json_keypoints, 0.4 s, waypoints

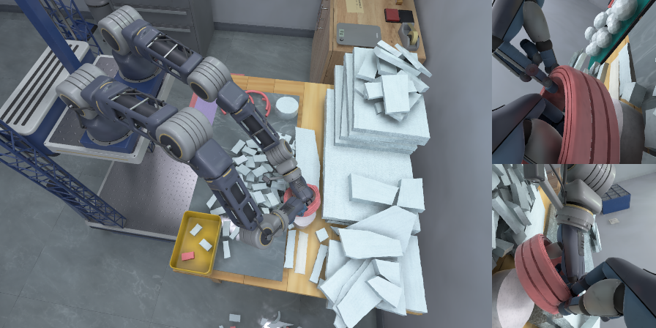R 848 -286 114, 54 15 -83, 33 87 37, 0, tips 9 34 106, 15 45 106, 5 38 53, -9 36 47. L 871 -245 55, 40 -22 -89, -50 76 -41, 0, tips 17 -37 68, 14 -40 104, 5 -37 62, -8 -34 55. Camera 742 -608 972, -10 48 -87, 99 16 -2
{"right": {"points": [783.1, -303.4, 213.1, 844.6, -294.6, 109.9, 851.2, -277.2, 117.3], "thumb": [9.1, 34.1, 105.7], "index": [14.6, 44.8, 106.0], "middle": [5.2, 38.2, 53.1], "ring": [-8.5, 35.6, 47.3]}, "left": {"points": [823.6, -218.3, 161.6, 866.3, -237.0, 50.5, 876.3, -252.2, 58.7], "thumb": [17.3, -37.2, 67.6], "index": [14.5, -39.8, 104.5], "middle": [4.9, -36.9, 62.2], "ring": [-8.5, -33.5, 55.3]}}

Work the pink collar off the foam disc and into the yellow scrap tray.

{"right": {"points": [783.0, -304.0, 220.6, 844.4, -295.2, 117.4, 851.0, -277.8, 124.7], "thumb": [13.5, 50.3, 100.6], "index": [15.9, 30.4, 100.1], "middle": [5.2, 38.2, 53.0], "ring": [-8.5, 35.3, 47.4]}, "left": {"points": [829.4, -218.0, 208.5, 872.1, -236.6, 97.5, 882.1, -251.8, 105.7], "thumb": [18.1, -37.2, 67.6], "index": [13.8, -40.6, 105.0], "middle": [5.0, -36.9, 62.1]}}
